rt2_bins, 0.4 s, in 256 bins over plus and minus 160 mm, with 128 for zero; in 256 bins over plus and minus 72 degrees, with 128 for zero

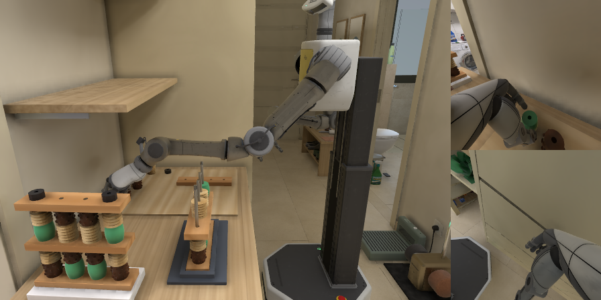R 223 -246 842, -38 0 -93, 93 2 -38, 104, tips 9 -10 133, 25 112 135, 7 113 135, -11 113 131. L 845 415 931, 38 -39 -84, -68 -73 3, 29, tips 13 -19 134, 16 -82 136, 7 -47 80, -11 -43 71. Base. Camera 446 1361 1400, 2 -95 -31, -100 -2 -1

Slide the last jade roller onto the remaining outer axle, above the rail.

0 128 128 128 128 128 128 0 128 128 128 128 128 128 128 128 128 128 128 128 129 127 125 128 128 128 195 129 124 128 128 131 128 128 128 128 128 128 128 128 128 128
